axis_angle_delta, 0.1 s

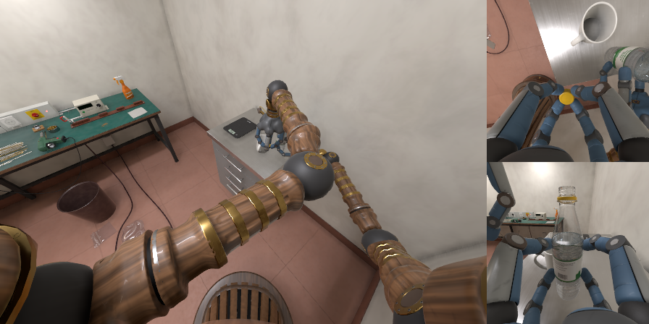R 878 -197 127, 62 79 -6, 53 -47 -71, 78, tips 0 -50 177, 47 1 178, 1 48 178, -49 0 178. L 754 -99 187, -1 1 -100, 97 -25 -1, 24, tips 0 22 179, 24 0 179, 0 -22 179, -20 0 178. Camera 117 -1 769, 66 3 -75, 5 -100 0

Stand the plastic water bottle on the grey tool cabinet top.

right position: 2.7 -1.6 -0.8; rotation: -0.14 0.01 -0.99 3.4; gripper: 6.3; thumb: 0.0 1.2 -0.4; index: -1.5 -1.4 -0.5; middle: -1.2 -1.7 -0.6; ring: 1.6 1.2 -0.5
left position: 0.2 0.0 -4.7; rotation: -0.07 -0.09 -0.99 5.7; gripper: 0.9; thumb: 0.1 -2.2 -1.4; index: -3.4 -0.1 -2.2; middle: 0.2 3.3 -2.1; ring: 2.8 0.0 -1.8
